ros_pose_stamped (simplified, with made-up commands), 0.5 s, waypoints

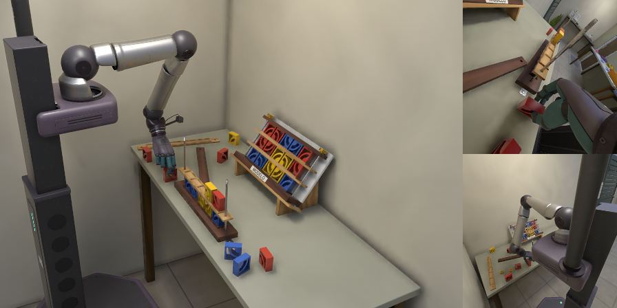R 366 9 53, -1 -3 -100, -13 -99 3, 21, tips 15 28 125, 24 64 126, 6 65 126, -10 40 66, -21 40 60. Base. Camera -373 -1467 960, 51 73 -45, 83 -56 4
pose: {position: {x: 0.3658, y: 0.0093, z: 0.0526}, orientation: {x: 0.998, y: -0.064, z: -0.003, w: 0.016}}
gripper: {position: 0.0212}
thumb: {thumb_x: 0.0154, thumb_y: 0.0285, thumb_z: 0.1245}
index: {index_x: 0.0236, index_y: 0.0641, index_z: 0.1259}
middle: {middle_x: 0.0064, middle_y: 0.0651, middle_z: 0.1255}
ring: {ring_x: -0.0099, ring_y: 0.0404, ring_z: 0.0662}
little: {little_x: -0.0211, little_y: 0.0395, little_z: 0.0596}
base: {forward: 0.0000, left: 0.0000, turn_left: 0.000}

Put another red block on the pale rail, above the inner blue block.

pose: {position: {x: 0.3658, y: 0.0087, z: 0.0515}, orientation: {x: 0.998, y: -0.064, z: -0.003, w: 0.016}}
gripper: {position: 0.0031}
thumb: {thumb_x: 0.0164, thumb_y: 0.0397, thumb_z: 0.1215}
index: {index_x: 0.0226, index_y: 0.0585, index_z: 0.1238}
middle: {middle_x: 0.0064, middle_y: 0.0602, middle_z: 0.1235}
ring: {ring_x: -0.0098, ring_y: 0.0403, ring_z: 0.0616}
little: {little_x: -0.0207, little_y: 0.0395, little_z: 0.0560}
base: {forward: 0.0000, left: 0.0001, turn_left: 0.000}
